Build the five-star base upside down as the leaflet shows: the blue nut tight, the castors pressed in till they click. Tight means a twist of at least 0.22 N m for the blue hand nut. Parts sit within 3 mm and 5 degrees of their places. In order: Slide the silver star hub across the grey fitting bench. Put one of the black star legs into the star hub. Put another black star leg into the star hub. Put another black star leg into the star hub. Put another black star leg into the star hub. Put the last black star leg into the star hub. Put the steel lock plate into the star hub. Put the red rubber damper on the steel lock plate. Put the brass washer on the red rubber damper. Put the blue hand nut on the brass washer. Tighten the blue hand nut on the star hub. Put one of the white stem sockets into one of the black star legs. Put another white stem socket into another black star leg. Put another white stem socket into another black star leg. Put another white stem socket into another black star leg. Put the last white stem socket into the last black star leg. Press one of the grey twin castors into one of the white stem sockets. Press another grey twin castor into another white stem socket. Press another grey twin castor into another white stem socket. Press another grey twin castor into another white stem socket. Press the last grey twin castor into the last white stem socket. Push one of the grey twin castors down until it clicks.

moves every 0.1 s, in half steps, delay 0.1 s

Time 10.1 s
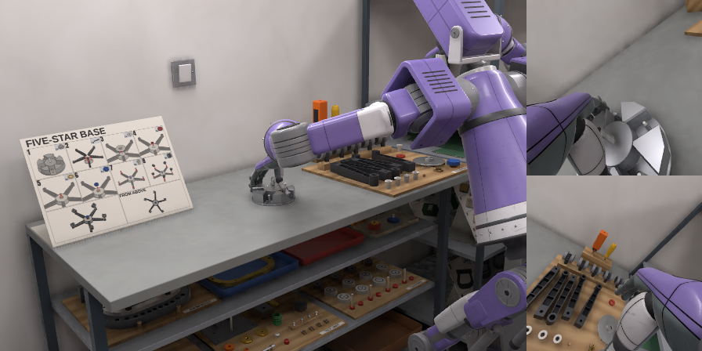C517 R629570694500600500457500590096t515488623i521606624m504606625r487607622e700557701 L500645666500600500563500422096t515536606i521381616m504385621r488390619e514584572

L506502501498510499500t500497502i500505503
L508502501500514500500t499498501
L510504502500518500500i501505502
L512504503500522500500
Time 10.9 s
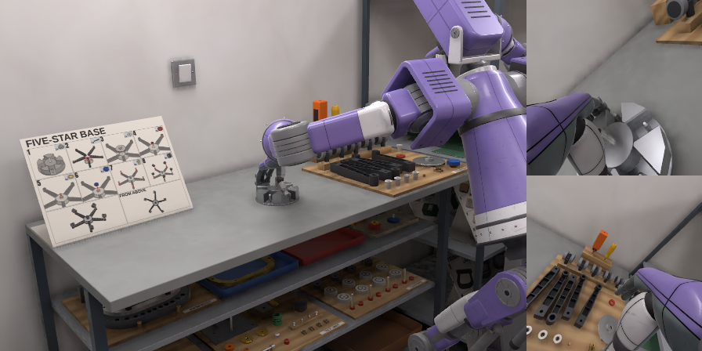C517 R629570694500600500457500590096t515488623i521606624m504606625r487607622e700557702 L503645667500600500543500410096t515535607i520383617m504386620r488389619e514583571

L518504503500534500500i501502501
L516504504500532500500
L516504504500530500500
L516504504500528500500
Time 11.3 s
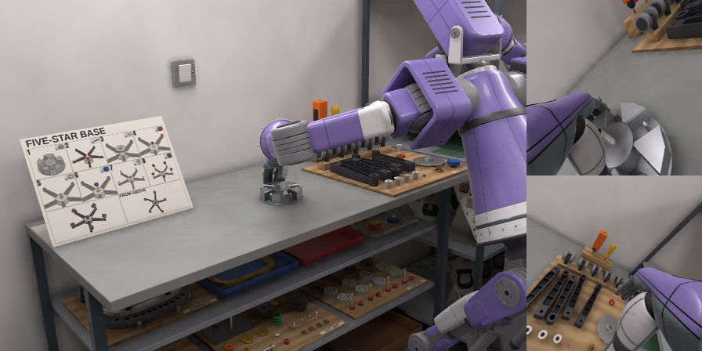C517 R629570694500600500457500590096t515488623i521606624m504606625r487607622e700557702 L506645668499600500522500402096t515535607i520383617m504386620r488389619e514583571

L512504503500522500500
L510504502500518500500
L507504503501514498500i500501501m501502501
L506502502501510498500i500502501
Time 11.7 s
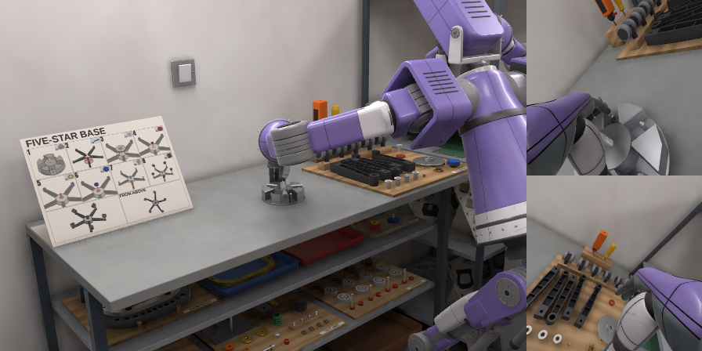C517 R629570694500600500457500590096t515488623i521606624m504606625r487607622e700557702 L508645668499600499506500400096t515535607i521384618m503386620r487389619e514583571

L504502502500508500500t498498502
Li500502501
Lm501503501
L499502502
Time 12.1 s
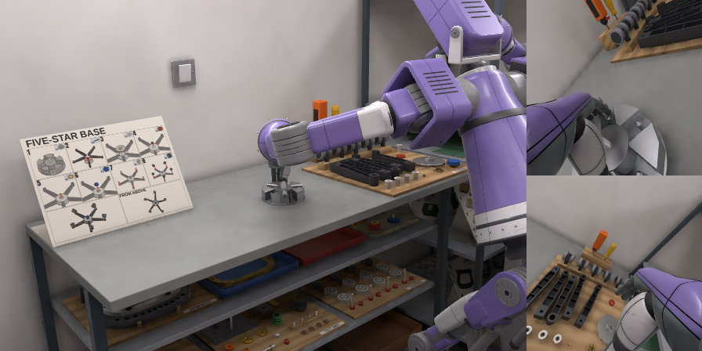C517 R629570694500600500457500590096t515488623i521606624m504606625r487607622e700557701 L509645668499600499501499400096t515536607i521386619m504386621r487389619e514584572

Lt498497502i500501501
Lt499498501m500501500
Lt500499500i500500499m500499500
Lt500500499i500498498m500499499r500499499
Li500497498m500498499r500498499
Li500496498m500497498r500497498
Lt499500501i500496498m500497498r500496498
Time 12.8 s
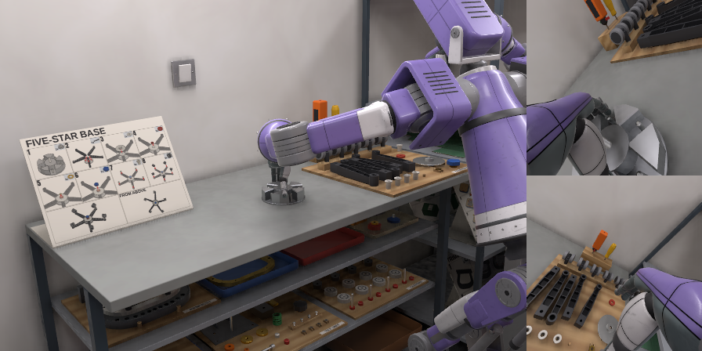C517 R629570694500600500457500590096t515488623i521606624m504606625r487607622e700557701 L509645669499600499501499400096t516537605i521385618m504385620r487388618e514584572

Li500488491m500490492r500489492
Lt499499501i500488490m500487489r500485488
Lt499499501
Li500496497r500492494
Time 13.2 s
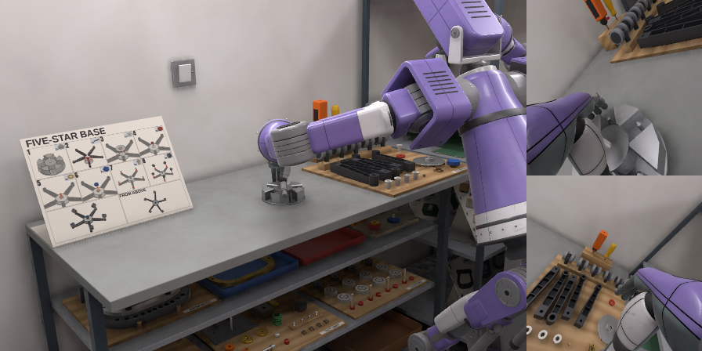C517 R629570694500600500457500590096t515488623i521606624m504606625r487607622e700557701 L509645669499600499501499400096t516537606i521373609m504373611r487374608e514584572

L500494500
L500482500
L499464502
L500450500
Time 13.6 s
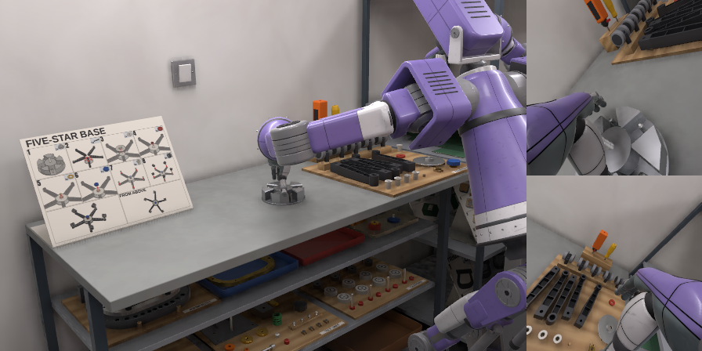C517 R629570694500600500457500590096t515488623i521606624m504606625r487607622e700557701 L509642669499600499501499400096t515536607i521371607m504370608r487369605e514583572

L500438500t500500499
L500432500
L500436500
L500446500
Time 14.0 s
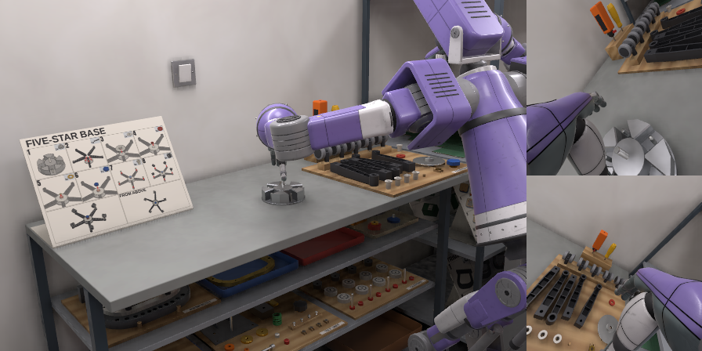C517 R629570694500600500457500590096t515488623i521606624m504606625r487607622e700557701 L509629669499600500501500400096t515536606i521371607m504370608r487369605e514580571

L500466500
L500484500
L500496500
hold
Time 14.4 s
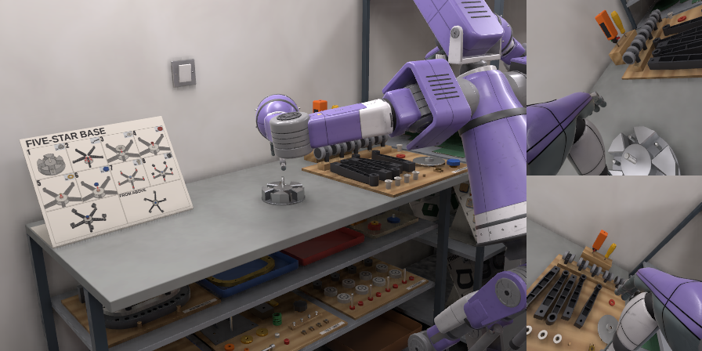C517 R629570694500600500457500590096t515488623i521606624m504606625r487607622e700557701 L509623669499600499501499400096t515536606i521371607m504370608r487369605e513578571

hold
L498490499500496500500
L495484496501490498500
L492500494503482499500
L490522493503478499500
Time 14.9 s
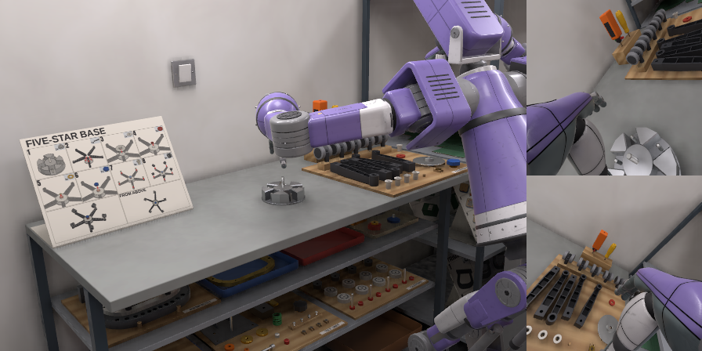C517 R629570694500600500457500590096t515488623i521606624m504606625r487607622e700557701 L508621668500600500505500400096t515536606i521371607m504370608r487369605e514577570

L493532495500484500500
L497530497
L500518500
hold
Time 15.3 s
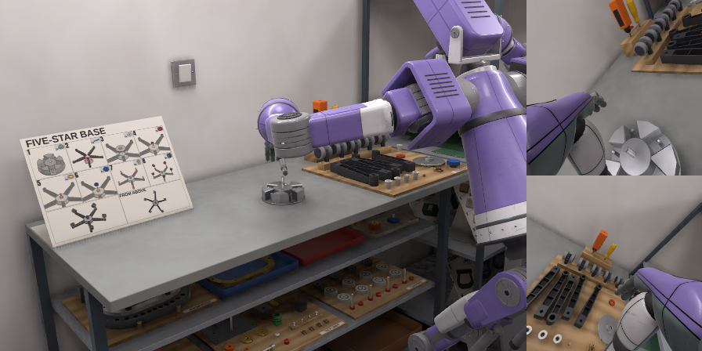C517 R629570694500600500457500590096t515488623i521606624m504606625r487607622e700557701 L507627667500600500515500401096t515536606i521371607m504370608r487369605e514578569

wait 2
L500512500
L500524500
L500536500
L500540500
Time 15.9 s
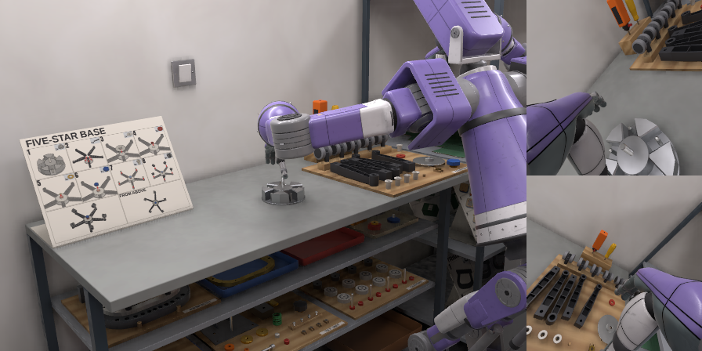C517 R629570694500600500457500590096t515488623i521606624m504606625r487607622e700557702 L507630667500600500515500401096t515536606i521371607m504370608r487369605e514578569

L500544500e499504506
L500544500
L500540500
L501536498
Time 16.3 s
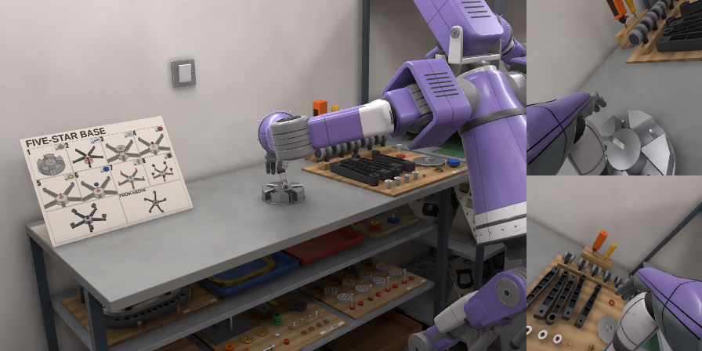C517 R629570694500600500457500590096t515488623i521606624m504606625r487607622e700557701 L507639667500600500514500401096t515536606i521371607m504370608r487369605e514580570

L500526500
L500518500
L502510501
hold
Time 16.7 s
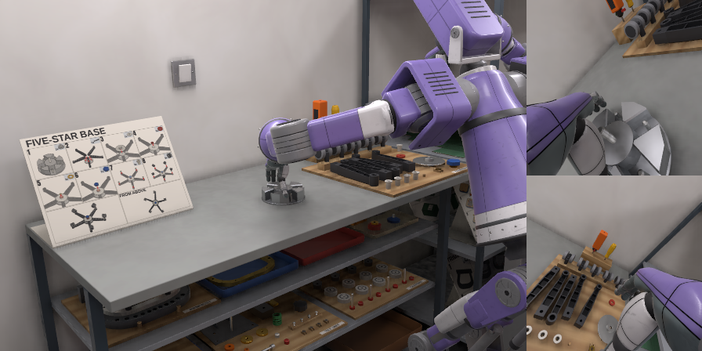C517 R629570694500600500457500590096t515488623i521606624m504606625r487607622e700557701 L507645667500600500515500401096t515536606i521371607m504370608r487369605e514582570

hold
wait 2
L500498500t501500501
L500488500
L500472500
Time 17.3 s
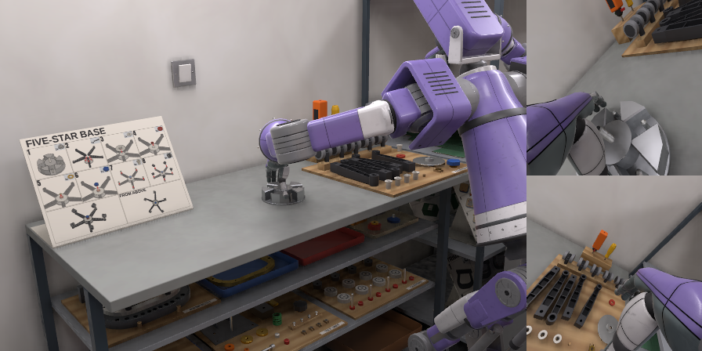C517 R629570694500600500457500590096t515488623i521606624m504606625r487607622e700557701 L507645667500600500515500401096t515536606i521371607m504370608r487369605e514582570

L500454500
L500442500
L497436501
L499432502t499500499
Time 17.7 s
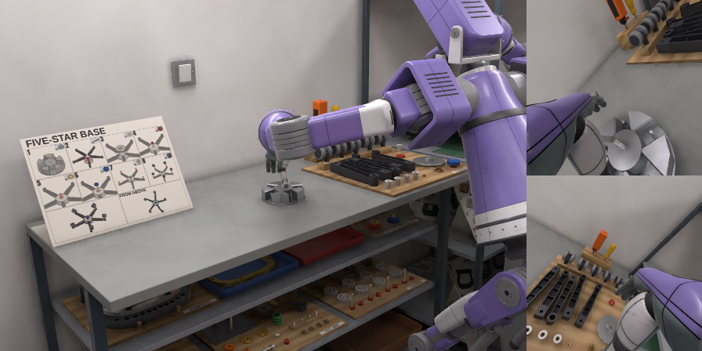C517 R629570694500600500457500590096t515488623i521606624m504606625r487607622e700557701 L507635667500600500515500401096t516536607i521371607m504370608r487369605e514579569

L500440500
L500454500
L500478500
L500492500
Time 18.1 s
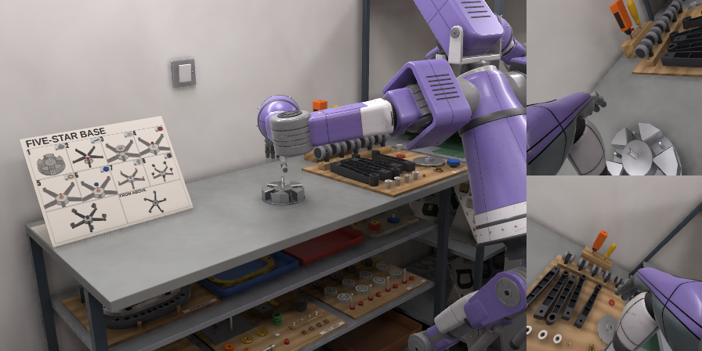C517 R629570694500600500457500590096t515488623i521606624m504606625r487607622e700557701 L507624667500600500515500401096t515536606i521371607m504370608r487369605e514577569

hold
hold
L500492500
L500486500
L502502501
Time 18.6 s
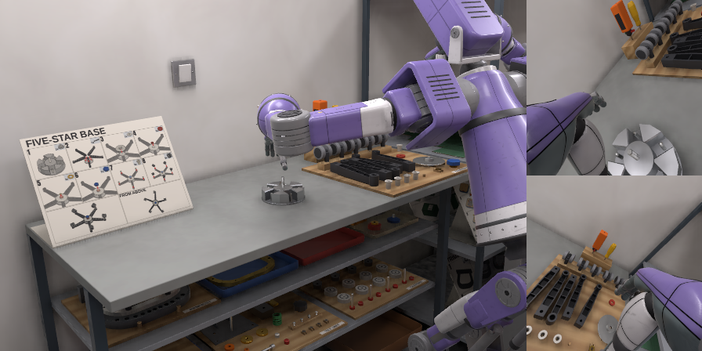C517 R629570694500600500457500590096t515488623i521606624m504606625r487607622e700557701 L507622667500600500515500401096t515536606i521371607m504370608r487369605e514576569

L502526501
L500534500
L498526499
L500512500
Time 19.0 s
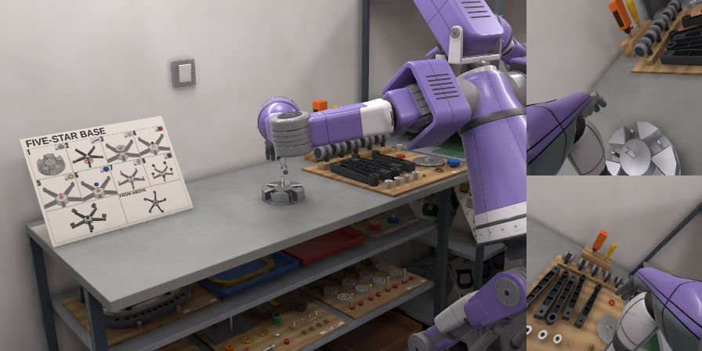C517 R629570694500600500457500590096t515488623i521606624m504606625r487607622e700557702 L507627667500600500515500401096t515536606i521371607m504370608r487369605e514577569

hold
hold
hold
L500512500
L500524500
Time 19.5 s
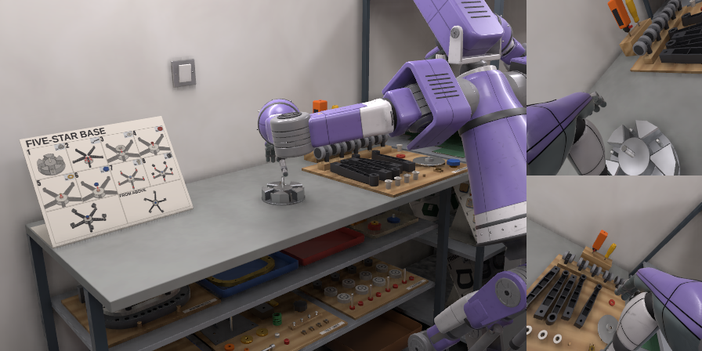C517 R629570694500600500457500590096t515488623i521606624m504606625r487607622e700557702 L507628667500600500515500401096t515536606i521371607m504370608r487369605e514577569

L500534500
L498540499
L498544499
L500546500
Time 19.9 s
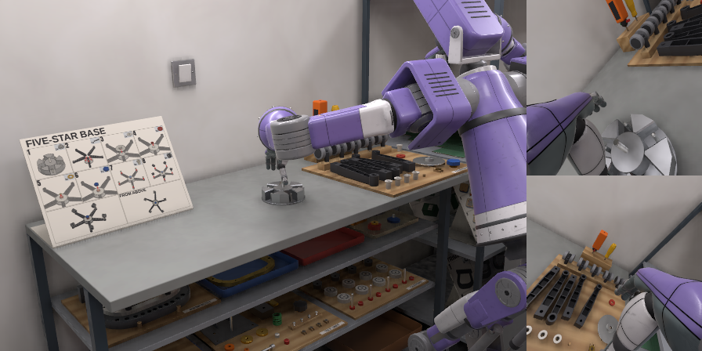C517 R629570694500600500457500590096t515488623i521606624m504606625r487607622e700557702 L507635667500600500515500401096t515536606i521371607m504370608r487369605e514579569

L500542500
L500534500
L500526500
L500520500
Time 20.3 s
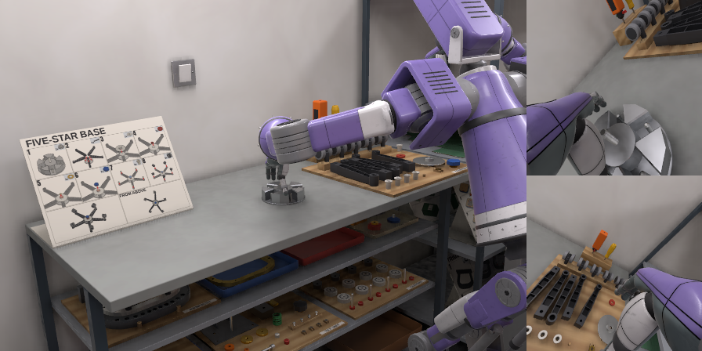C517 R629570694500600500457500590096t515488623i521606624m504606625r487607622e700557702 L507643667500600500515500401096t515536606i521371607m504370608r487369605e514582570

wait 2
L500500500
hold
Lt501500501
hold
L500498500
L500488500
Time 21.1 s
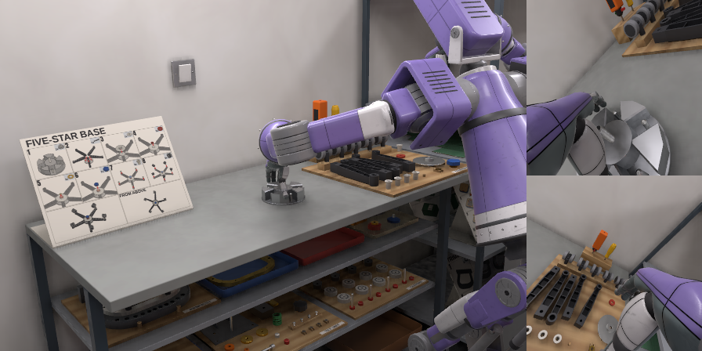C517 R629570694500600500457500590096t515488623i521606624m504606625r487607622e700557701 L507645667500600500515500401096t515536606i521371607m504370608r487369605e514583570

L500472500
L500456500
L500442500
L500432500
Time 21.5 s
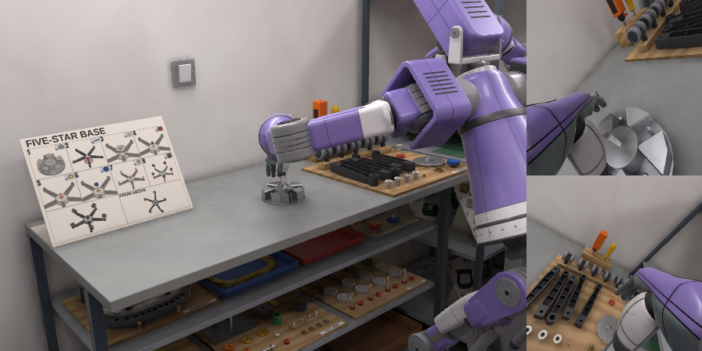C517 R629570694500600500457500590096t515488623i521606624m504606625r487607622e700557701 L507638667500600500515500401096t516536607i521371607m504370608r487369605e514581569

L500434500
L499442502
L500456500
L500474500
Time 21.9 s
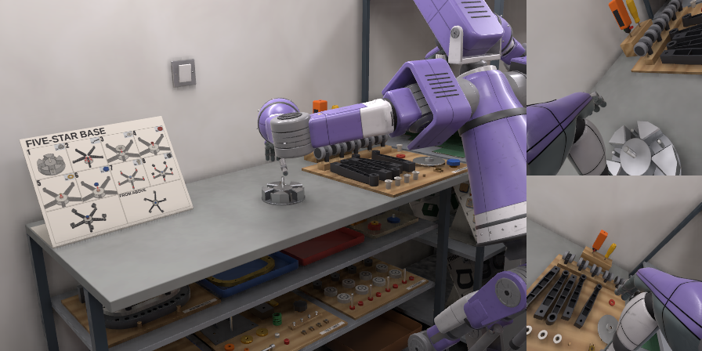C517 R629570694500600500457500590096t515488623i521606624m504606625r487607622e700557701 L507625667500600500515500401096t516536607i521371607m504370608r487369605e514578569

hold
hold
hold
L502492501
L502486501
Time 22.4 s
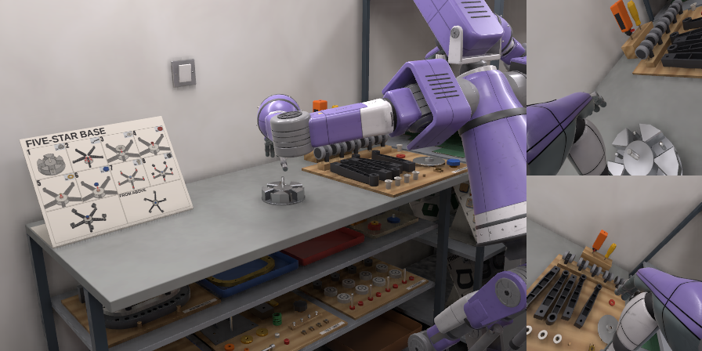C517 R629570694500600500457500590096t515488623i521606624m504606625r487607622e700557701 L507623667500600500515500401096t516536607i521371607m504370608r487369605e514577569

L502502501
L500528500498500499500
L500534500e499500502
L500524500
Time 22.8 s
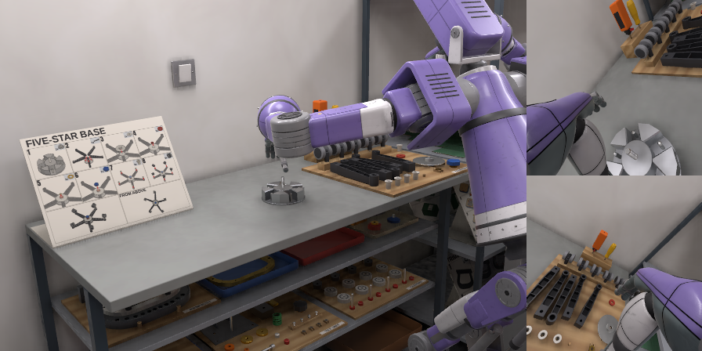C517 R629570694500600500457500590096t515488623i521606624m504606625r487607622e700557702 L507625667500600499515499401096t516536607i521371607m504370608r487369605e514577569

L498510499
hold
L500502500
hold
L500502500
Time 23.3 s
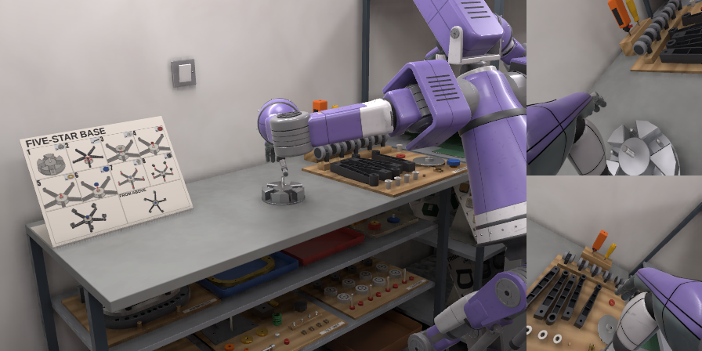C517 R629570694500600500457500590096t515488623i521606624m504606625r487607622e699557702 L507628667500600500515500401096t516536607i521371607m504370608r487369605e514577569

L500510500
L500522500
L500534500
L500542500
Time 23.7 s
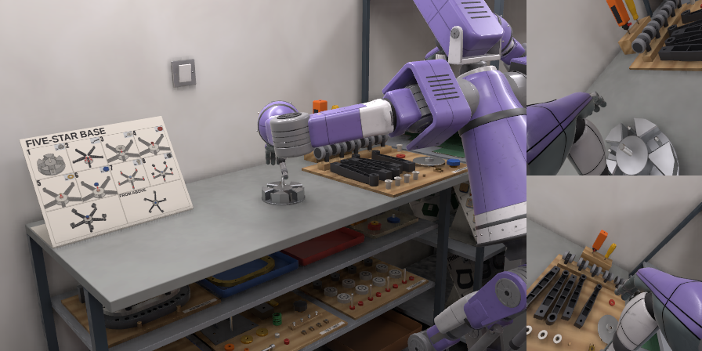C517 R629570694500600500457500590096t515488623i521606624m504606625r487607622e699557702 L507631667500600500515499401096t516536607i521371607m504370608r487369605e514578569

L499546497
L501546498
L500540500
L500536500
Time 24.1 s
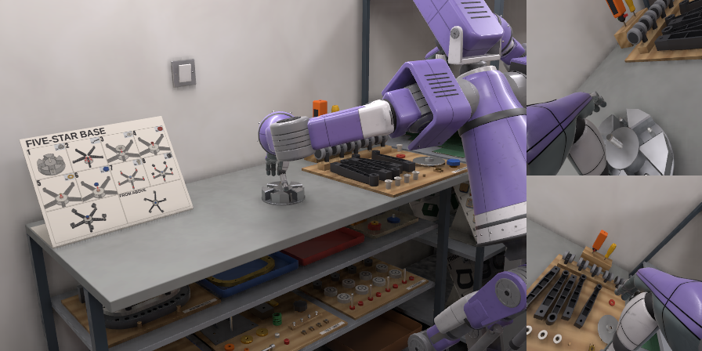C517 R629570694500600500457500590096t515488623i521606624m504606625r487607622e699557702 L507640667500600499514499401096t516536607i521371607m504370608r487369605e514580570

L500526500
L500520500
L500510500
hold
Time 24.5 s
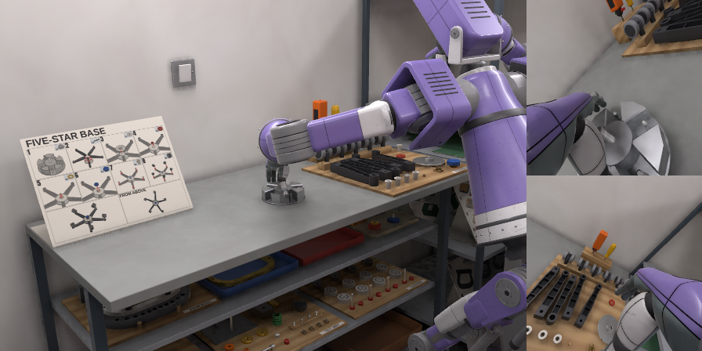C517 R629570694500600500457500590096t515488623i521606624m504606625r487607622e699557702 L507645667500600500515499401096t516536607i521371607m504370608r487369605e514582570

hold
Lt499500499
L500498500
L500486500
L500472500
L500454500
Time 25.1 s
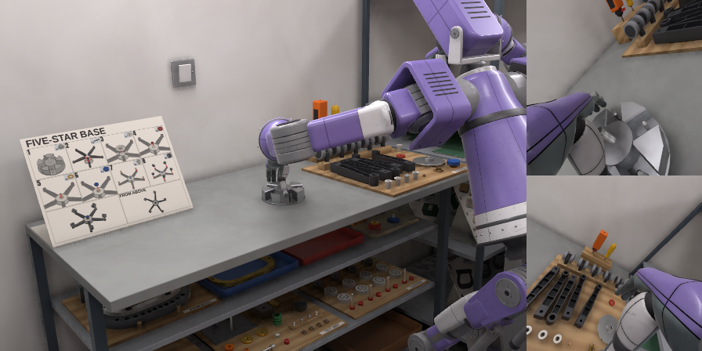C517 R629570694500600500457500590096t515488623i521606624m504606625r487607622e699557702 L507643667500600500515500401096t515537606i521371607m504370608r487369605e514582570

L500442500
L500434500
L500434500
L500440500
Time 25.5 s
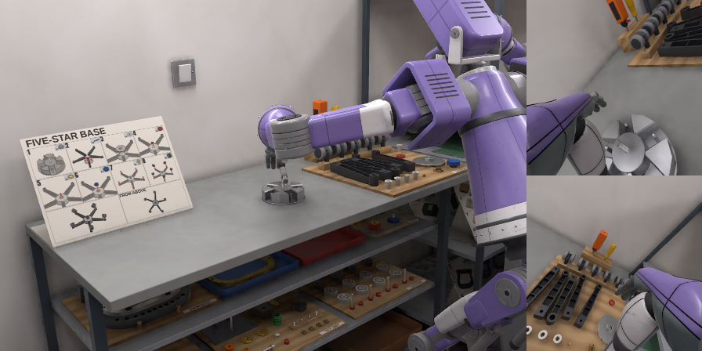C517 R629570694500600500457500590096t515488623i521606624m504606625r487607622e699557702 L507631667500600500515500401096t515536606i521371607m504370608r487369605e514579569

L500454500
L500474500
hold
hold
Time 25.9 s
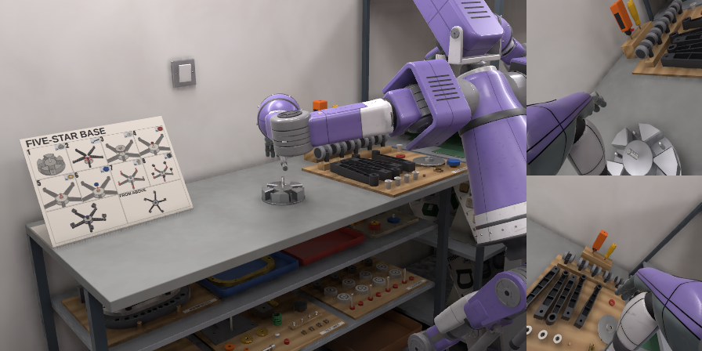C517 R629570694500600500457500590096t515488623i521606624m504606625r487607622e699557702 L507623667500600500515500401096t515536606i521371607m504370608r487369605e514577569

hold
L500492500502500501500
L499486502
L499504502
L499528502
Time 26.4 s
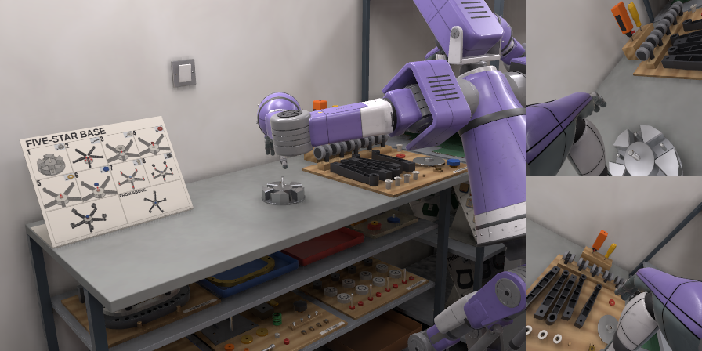C517 R629570694500600500457500590096t515488623i521606624m504606625r487607622e699557702 L507622667500600501515501401096t515536606i521371607m504370608r487369605e514576569

L500534500
L500524500
L500512500
hold
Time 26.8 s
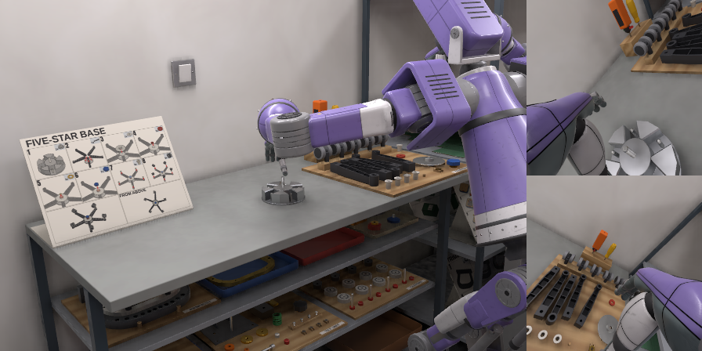C517 R629570694500600500457500590096t515488623i521606624m504606625r487607622e699557702 L507627667500600500515500401096t515536606i521371607m504370608r487369605e514578569

hold
hold
L500512500
L500524500
L500536500
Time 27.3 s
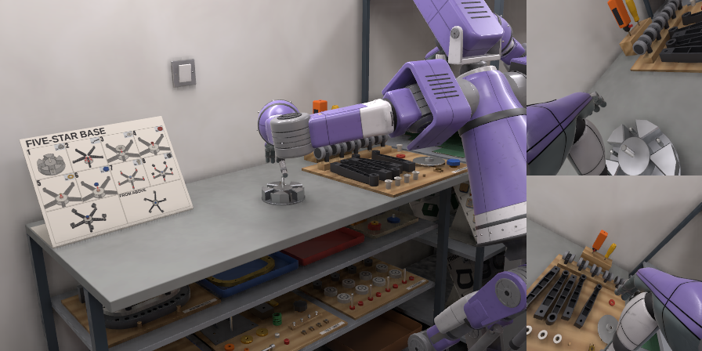C517 R629570694500600500457500590096t515488623i521606624m504606625r487607622e699557702 L507629667500600500515500401096t515536606i521371607m504370608r487369605e514578569

L500540500
L500544500
L501544498
L500540500
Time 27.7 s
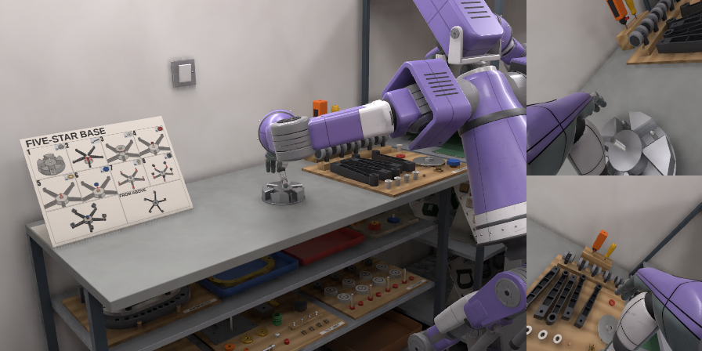C517 R629570694500600500457500590096t515488623i521606624m504606625r487607622e699557702 L507638668500600500515500401096t515536606i521371607m504370608r487369605e514580569

L500534500
L500526500
L500520500
hold
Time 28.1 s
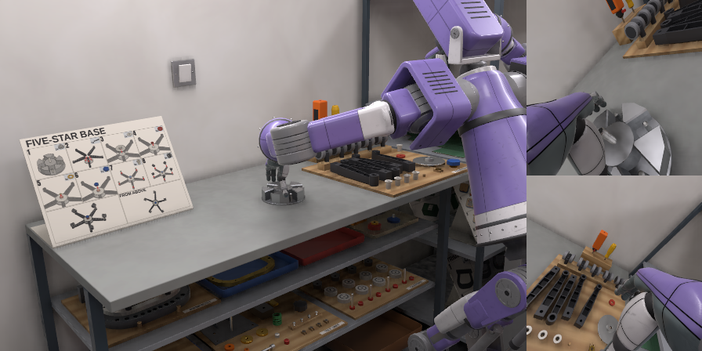C517 R629570694500600500457500590096t515488623i521606624m504606625r487607622e699557702 L507644668500600500515500401096t515536606i521371607m504370608r487369605e514582570

hold
L500500500t500500501
hold
Lt501500501
hold
L500498500
L500488500
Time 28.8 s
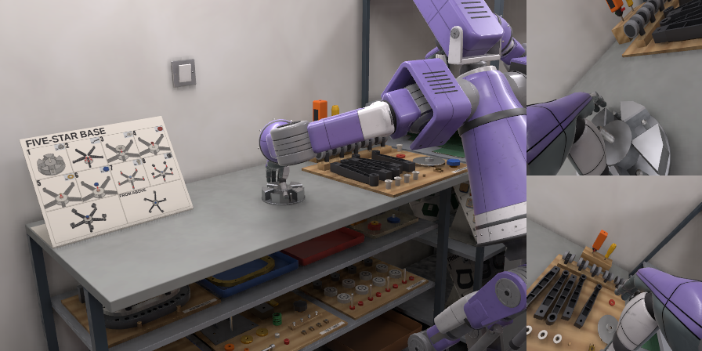C517 R629570694500600500457500590096t515488623i521606624m504606625r487607622e699557702 L507645667500600500515500401096t515537607i521371607m504370608r487369605e514583570

L500472500
L500454500
L500442500
L500434500t500500499e497476497
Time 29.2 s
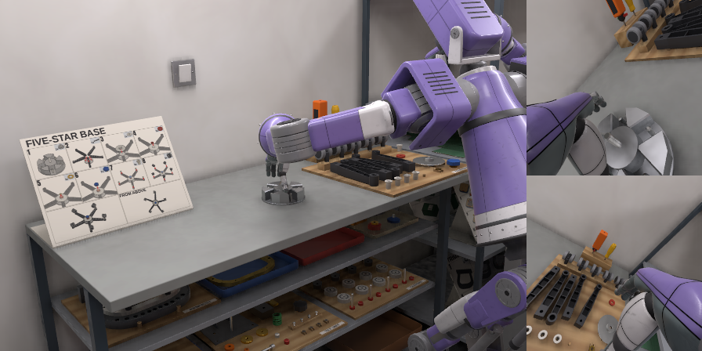C517 R629570694500600500457500590096t515488623i521606624m504606625r487607622e699557702 L507636667500600501515501401096t516537607i521371607m504370608r487369605e514580569

L500434500e497474497
L499440502e498482499
L500454500
L500478500
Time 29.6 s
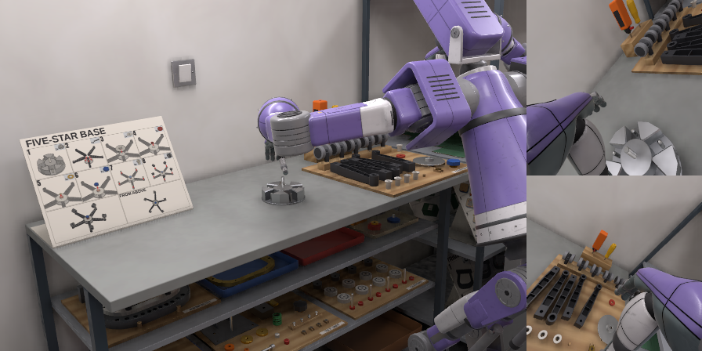C517 R629570694500600500457500590096t515488623i521606624m504606625r487607622e699557702 L507625668500600501515501401096t516537606i521371607m504370608r487369605e514577569

L500490500
hold
L500500500
L500500500
L500492500
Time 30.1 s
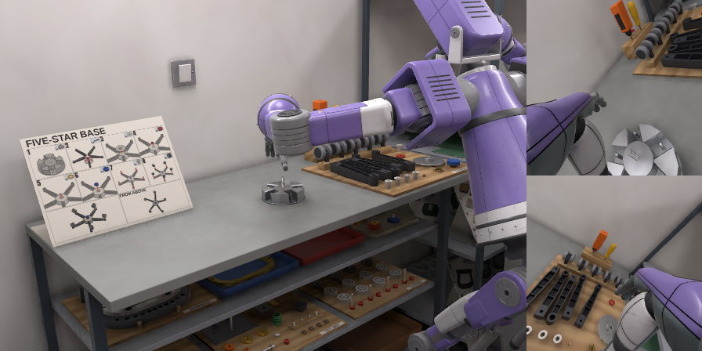C517 R629570694500600500457500590096t515488623i521606624m504606625r487607622e700557701 L507623667500600500515500401096t516537606i521371607m504370608r487369605e514576569

L500486500
L498504499
L500528500498500499500
L500534500
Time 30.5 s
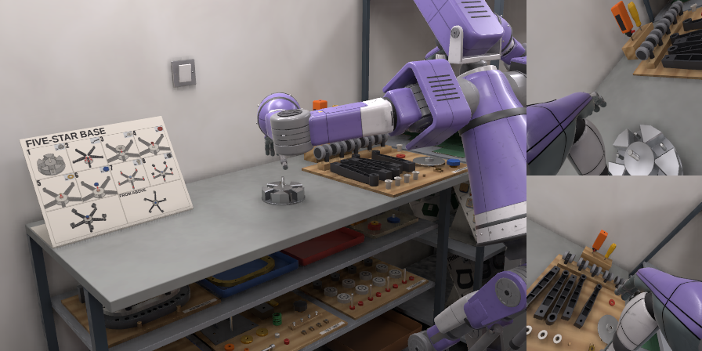C517 R629570694500600500457500590096t515488623i521606624m504606625r487607622e700557701 L507623667500600500515500401096t516537606i521371607m504370608r487369605e514576569

L500524500
L500512500
L500504500
hold
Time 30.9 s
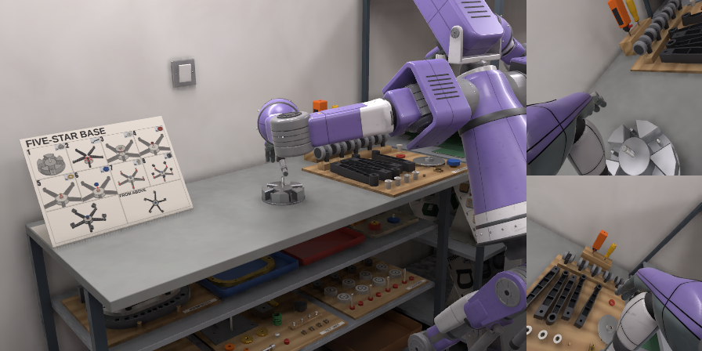C517 R629570694500600500457500590096t515488623i521606624m504606625r487607622e700557701 L507628667500600500515500401096t516537606i521371607m504370608r487369605e514577569

hold
L500512500
L500524500
L500536500
L500540500
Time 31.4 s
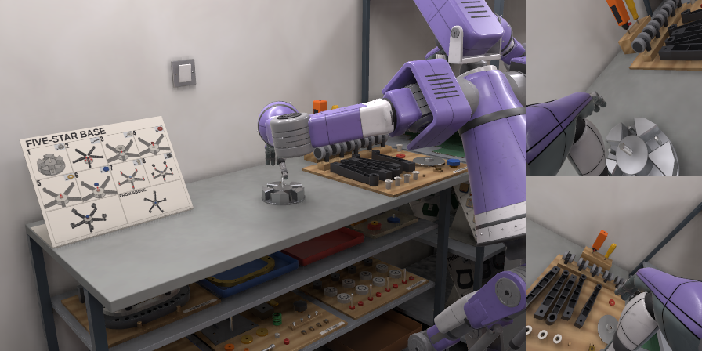C517 R629570694500600500457500590096t515488623i521606624m504606625r487607622e700557701 L507632667500600499515499401096t516537606i521371607m504370608r487369605e514578569

L501542498502500501500
L501546498
L500542500
L500536500
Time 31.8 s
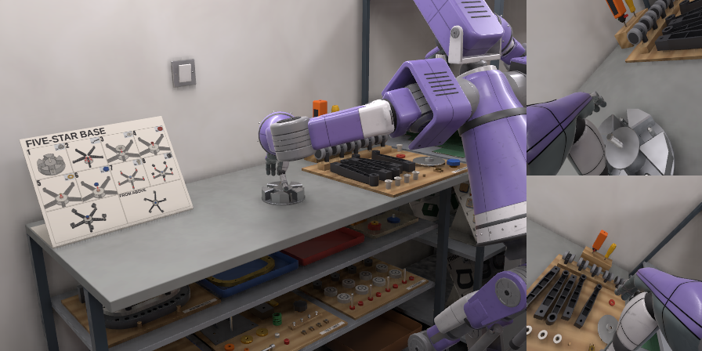C517 R629570694500600500457500590096t515488623i521606624m504606625r487607622e700557701 L507640667500600500515500401096t516537606i521371607m504370608r487369605e514580569

L500524500
L500518500
L500510500
hold
